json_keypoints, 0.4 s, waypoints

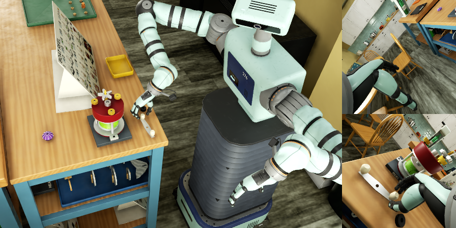R 446 -132 32, 0 0 -100, 100 3 0, 30, tips 13 18 104, 20 60 105, 5 60 105. L 356 448 248, 0 0 -100, -100 0 0, 81, tips 13 10 103, 18 -89 104, 3 -90 105. Base. Camera 854 865 1188, -33 -60 -73, -91 40 8
{"right": {"points": [445.5, -131.2, 151.5, 420.8, -132.4, 31.5, 470.5, -131.0, 31.5], "thumb": [12.7, 17.8, 103.9], "index": [19.8, 60.1, 105.0], "middle": [4.9, 60.1, 105.0]}, "left": {"points": [356.6, 448.5, 368.3, 306.0, 448.2, 248.4, 406.6, 448.3, 248.2], "thumb": [12.7, 10.3, 103.3], "index": [17.8, -89.0, 104.3], "middle": [3.4, -89.5, 105.3]}, "base": [0.0, 0.0, 0.000]}

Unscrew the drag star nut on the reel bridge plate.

{"right": {"points": [485.4, -140.7, 302.7, 456.0, -131.3, 182.6, 515.0, -150.7, 182.7], "thumb": [12.7, 11.8, 103.9], "index": [19.8, 66.1, 105.0], "middle": [4.9, 67.1, 105.0]}, "left": {"points": [356.2, 448.6, 368.4, 305.7, 448.3, 248.5, 406.3, 448.5, 248.3]}, "base": [0.0, 0.1, 0.000]}
